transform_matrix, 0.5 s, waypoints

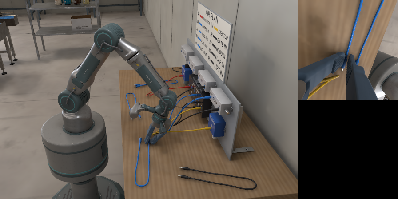R 409 -162 816, -38 0 -92, -92 2 38, 11. Base. Camera 414 -1222 1663, 0 87 -50, 100 -1 -1
matrix: -0.020 -0.923 -0.383 0.409 -1.000 0.020 0.005 -0.162 0.003 0.383 -0.924 0.816; gripper: 0.011
base: 0.000 0.000 0.000

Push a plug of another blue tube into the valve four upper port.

matrix: -0.020 -0.923 -0.383 0.409 -1.000 0.020 0.005 -0.162 0.003 0.383 -0.924 0.806
